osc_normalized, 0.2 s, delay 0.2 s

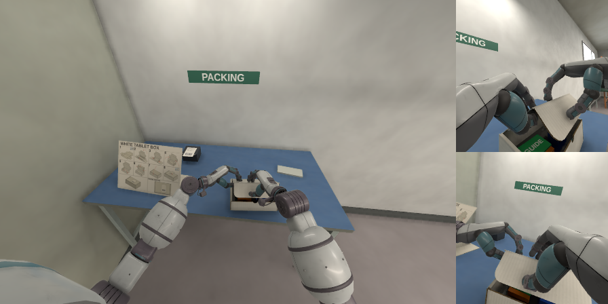R 657 61 977, 28 49 -82, 87 24 43, 49, tips 22 22 154, 29 92 154, 6 92 155. L 685 137 957, 30 -74 -60, -78 18 -60, 5, tips 23 -46 150, 30 -71 152, 6 -72 152. Base. Head 17 36. Camera 131 25 1552, 78 23 -58, 29 -96 0

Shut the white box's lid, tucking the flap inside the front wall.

[0.032, 0.011, -0.038, 0.022, -0.075, -0.001, 0.21, -0.001, 0.006, 0.001, 0.000, 0.000, 0.000, 0.000, 0.000, 0.000, 0.000, 0.000, 0.002, 0.000, 0.000, 0.000, 1.00, -0.003, 0.036, 0.015, -0.002, -0.030, 0.013, -0.001, -0.007, 0.006, 0.000, 0.000, 0.000, 0.000, 0.000]
